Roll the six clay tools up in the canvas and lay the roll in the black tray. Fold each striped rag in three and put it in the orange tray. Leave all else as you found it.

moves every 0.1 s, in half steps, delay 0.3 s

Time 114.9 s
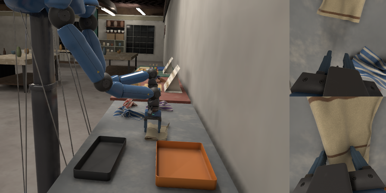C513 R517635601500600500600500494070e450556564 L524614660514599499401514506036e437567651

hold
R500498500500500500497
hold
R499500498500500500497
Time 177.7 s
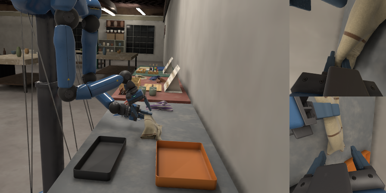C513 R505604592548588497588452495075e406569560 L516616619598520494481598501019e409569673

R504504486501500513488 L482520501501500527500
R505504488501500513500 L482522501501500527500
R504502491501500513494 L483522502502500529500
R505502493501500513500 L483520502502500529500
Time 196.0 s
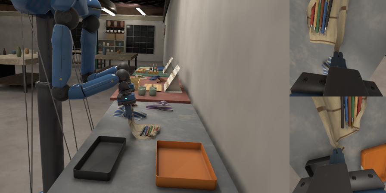C513 R485606575521598499598479495001e398569558 L482602631521598499402521506002e406569673

hold
R490506499 L490506499498500501500
R479512500501500502500 L479514500499500503500
R468518500500500504500 L466522501
R462524498500500504500 L458530498500500504500
R457528496500500504500 L453534498499500507500
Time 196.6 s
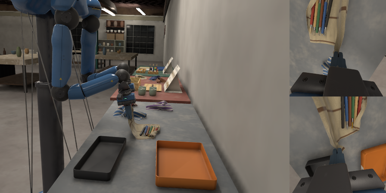C513 R484607575521598499598479495001e397569558 L482603631520598499402520506002e405569674

R455530497501500506500 L451536498499500507500
R455534497501500506500 L453538498501500506500
R458538498499500507500 L458542498499500507500
R462540498500500509500 L460546497500500509500
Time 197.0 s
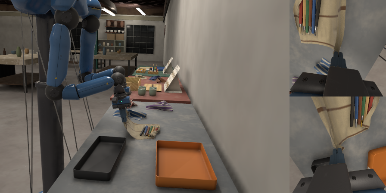C513 R476612574517599499598483495001e390568556 L473609631517599499402517506002e400568678

R467540498501500511500 L465548499500500509500
R471542498501500511500 L470548499499500510500
R474542498500500509500 L474548498500500512500
R480538497500500509500 L481542499500500509500
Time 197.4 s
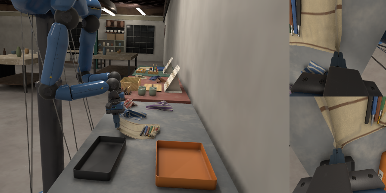C513 R467620574511599499599489494001e383566554 L463619630511599500401511506002e397567683

R485532497500500509500 L486534499499500507500
R490524499501500506500 L490526499501500506500
R494518501500500504510 L494518501501500506510
R496508502499500503506 L496508500499500503506
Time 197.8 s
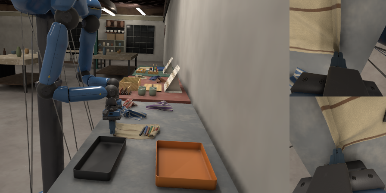C513 R461629573504600500600496494001e382566554 L457629630504600500400504506002e396566684

R496502500500500500515 L496502500500500500515
R493498499 L491498500
R488494500500500500516 L488492500500500500516
R484478500 L486478499
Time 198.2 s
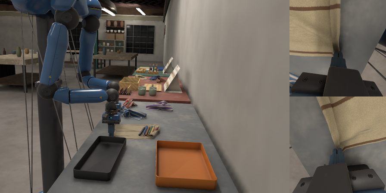C513 R460634573500600500600500494010e383566554 L456634630500600500400500506002e397567684

R487460501500500500519 L487462501500500500519
R499446503 L501446502
R516440505 L522438502500498500500
R540454506500498500500 L551454501
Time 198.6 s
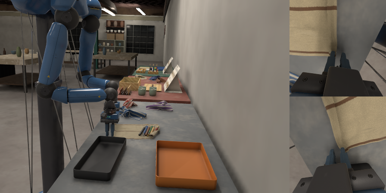C513 R457631573500600500600500494025e380565554 L453631630500600500400500506025e396566685

R558474507500496500500 L573474503501498502500
R566482507 L583482505501496502500
R566484507501496502503 L583484505
R564484508 L580484504502496499500
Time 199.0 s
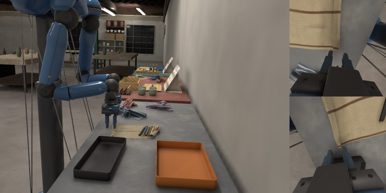C513 R461620574501600500600499495030e383566554 L458620630501600499400501505030e397567682

R564484508500498500500 L578484505
R566488507499496498500 L578488505500498500500
R568492508 L580494504500496500500
R572500506500498500500 L583504505
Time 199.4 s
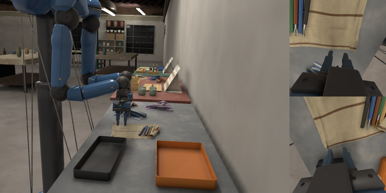C513 R475616576500600500600500498030e398569558 L476616631500600500400500502030e408569671

R574508505500498500500 L583514505
R575512507 L580518504499498498500
R572512506500498500500 L578518505
R569512505 L575516504502498499500
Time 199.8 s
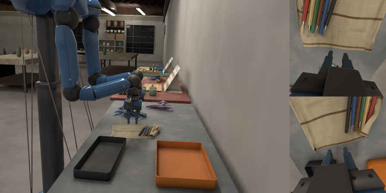C513 R490615577500600500600500500033e413569562 L494615632499600500400499500030e422569664

R566510504499498498500 L571516504502498499500
R557510505 L559514504499498498500
R546508504502498499500 L549510502499498498500
R533504502 L536506503
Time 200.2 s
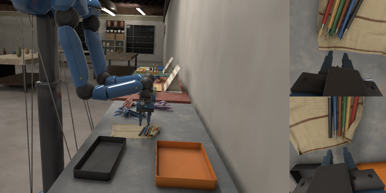C513 R507618579499600500600501501033e429567564 L512619633499600500400499499030e437566660

R523502501 L524504503
R512500500 L512502500
hold
hold
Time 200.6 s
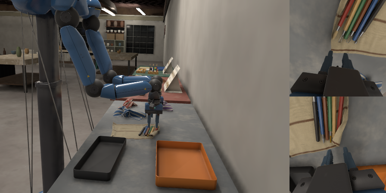C513 R518620579500600500600500503033e439564566 L523622634500600500400500497030e447563658

hold
R492504498500498500500 L500502500
R485510497 L500504500500498500500
R475514496 L498504501
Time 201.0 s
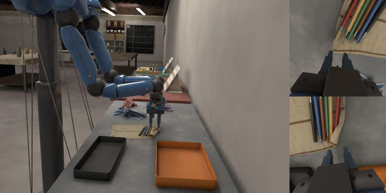C513 R519620580500600500600500503033e440563566 L525622634500600500400500498030e448562658

R467514493499498498500 L498504501
R464518493500496500500 L496506502500498500500
R464520493500496500500 L496506502
R467524493 L498508501
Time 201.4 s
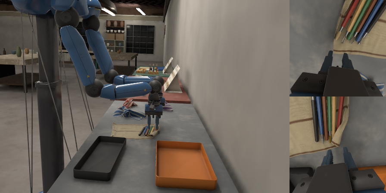C513 R516622579500600500600500503033e437564565 L525623634500600500400500497030e448562658

R471528493500498500500 L500510500500498500500
R482534496500496500500 L500512500
R495536498 L498512501500496500500
R513526499500498500500 L498512501
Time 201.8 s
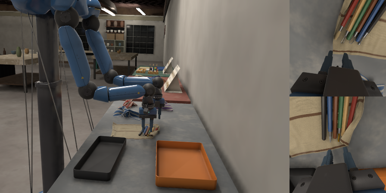C513 R508626577500600500600500506033e429567564 L524625635500600500400500496030e448562658

R531514503 L498512501500498500500
R541506505 L499508503
R543502504 L499508503500498500500
R543500504 L498508501
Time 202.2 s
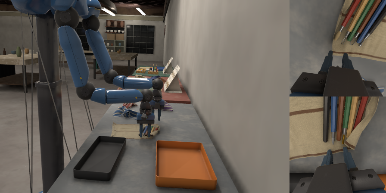C513 R507633577500600500600500508033e429567564 L524628635500600500400500493030e448562658

R541498505 L500506500
R541496505 L500506500
R542494502 L500508500
R540494503 L498508501
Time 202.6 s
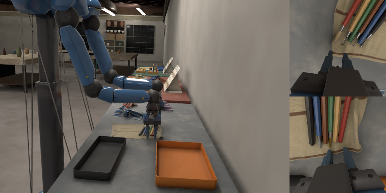C513 R517635578500600500600500508033e438564565 L524630635500600500400500492030e448562658

R537494505 L498506501
R525488504 L500506500
R512482505 L500506500
R502482504
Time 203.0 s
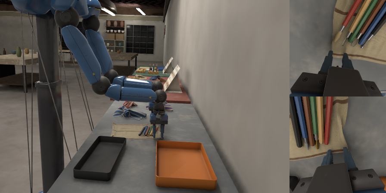C513 R526634578500600500600500508033e448560567 L524631635500600500400500492030e448562658

R497486504
R496492502
L500500500
hold
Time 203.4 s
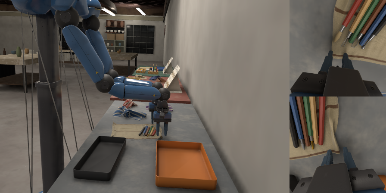C513 R530631579500600500600500508033e451558567 L524633635500600500400500492030e448562658

hold
R498506501 L500502500
R498512501 L500506500
R496516502 L499508503
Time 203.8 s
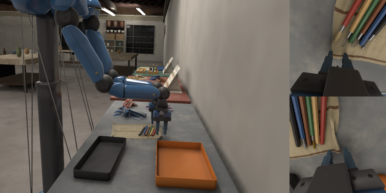C513 R529630579500600500600500508033e451558567 L524633635500600500400500492030e448562658

R496518502 L499510503
R495518503 L498510501
R497514504 L500508500
R496512502 L500506500
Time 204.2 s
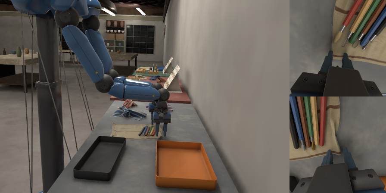C513 R529633580500600500600500508033e451558567 L524634635500600500400500492030e448562658

R498508501 L500504500
hold
hold
hold
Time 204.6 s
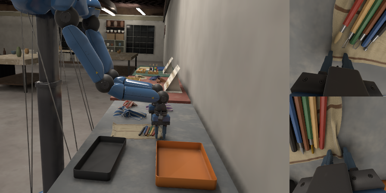C513 R528636580500600500600500508033e451558568 L524636635500600500400500492030e449562658

R497502499500500500497 L497502499500500500497
R497502499500500500493 L496502500500500500490
R496500500 L494502501500500500490
R496500500500500500492 L493502499
R497502499 L493502499
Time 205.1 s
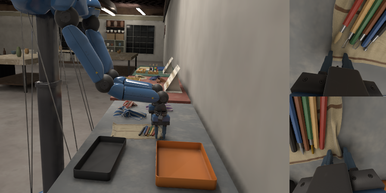C513 R528636580500600500600500508033e451558568 L524636635500600500400500492030e449562658

R497502499500500500494 L496502500500500500494
R496500500 L496502500
R496500500500500500497 L496502500500500500497
L493502499
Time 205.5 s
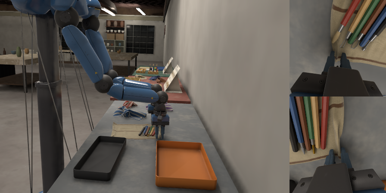C513 R527636580500600500600500508015e450558568 L523636635500600500400500492015e447562658

R497502499500500500494 L493502499501500502494
R493500499500500500494 L491502500501500502494
R493500499 L490502499
R495502498
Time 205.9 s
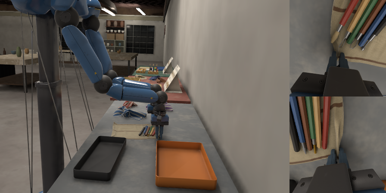C513 R526636580500600500600500508005e449559567 L522636635500600500400500492005e446563658

L496502500
hold
hold
L500502500
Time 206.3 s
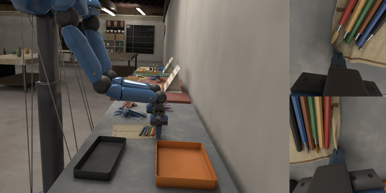C513 R525636580500600500600500508002e448560567 L521636635500600500400500492002e445563658

hold
R500500500
R497494499 L498496501
R497488499 L496488500
R495480498 L493480499
R489474497 L489474501
R485470497 L485470502
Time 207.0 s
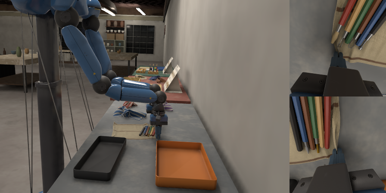C513 R525636580500600500600500508002e447560567 L520636635500600500400500492002e445563658

R481470499 L481470499499500498500
R479472500499500498500 L478472498
R478476498501500497500 L478474498501500497500
R478476498501500497500 L478476498
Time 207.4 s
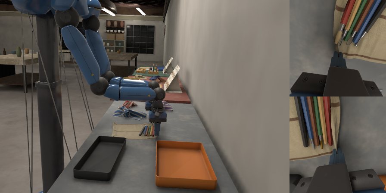C513 R523630579500600500600500508002e444562567 L518630636500600500400500492002e442565659

R476476497501500497500 L477478499501500497500
R476478497500500496500 L476478497500500496500
R476478497500500496500 L474478498500500496500
R474480498501500497500 L474478498500500496500
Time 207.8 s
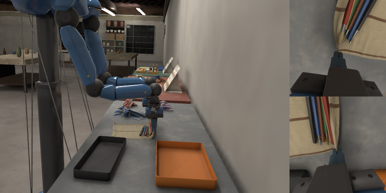C513 R518624579502600500600498508002e438564566 L513625635502600500400502492002e436566660

R473482497501500497500 L474480498
R474482498500500496500 L474484498501500497500
R474486498 L476486497
R476488497499500498500 L476488497501500497500
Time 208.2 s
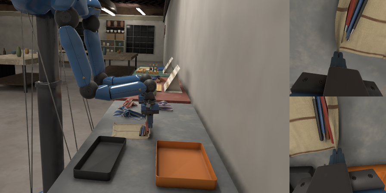C513 R512620579505600501600495508002e431566565 L508620635506600500400506492002e430568662

R483490498501500497500 L481490499
R486494499 L486494499
R490496499 L490496499499500498500
R496498500
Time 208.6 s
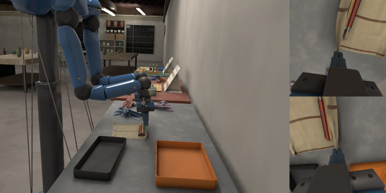C513 R507616578508600500599492508002e424568564 L502616634508600501401508492002e424569664

hold
hold
L500498500
hold
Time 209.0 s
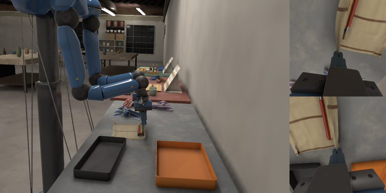C513 R505615578508600501599492508002e422568563 L500615634509600500401509492002e422569665

hold
R493502499 L496502500
R487504498 L491506500
R480508497 L486508499501500502500
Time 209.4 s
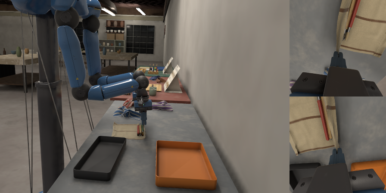C513 R505615578508600501599492508002e422568563 L500615634509600500401509492002e422569665

R474510498500502500500 L483510498501502502500
R470512499 L481512499
R471514498499502503500 L479514500499502503500
R474518498 L478518498
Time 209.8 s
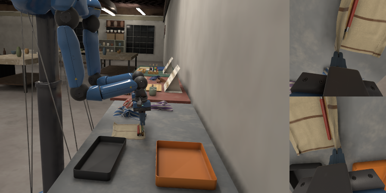C513 R502616578508600501599492508002e419569563 L498616634508600501401508492002e421569665

R477522499499500503500 L480522497499500503500
R478526498500500504500 L483526498500500504500
R483528498500500504500 L484528500500500504500
R487530498500500504500 L487528498500500504500
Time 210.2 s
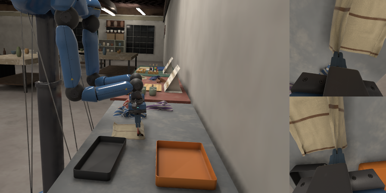C513 R496620577507600500600493507002e414569562 L494620634507600500400507493002e417569666

R490530499498500505500 L492530498498500505500
R496530500498500505500 L497530499498500505500
R503528501500500504500 L503528501500500504500
R507522501 L507522501
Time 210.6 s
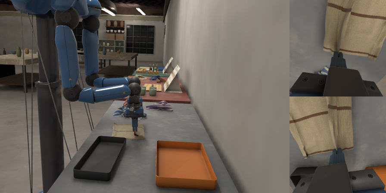C513 R492626577504600500600496507002e411569561 L490626633503600501400503494002e416569667

R509516500 L508518502
R507512501 L507514501
R503508501 L504508500
R503504501
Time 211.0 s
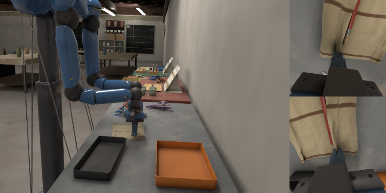C513 R492632577500600500600500507002e413569562 L491632633500600500400500494002e418569666

hold
L500502500
hold
L500500500
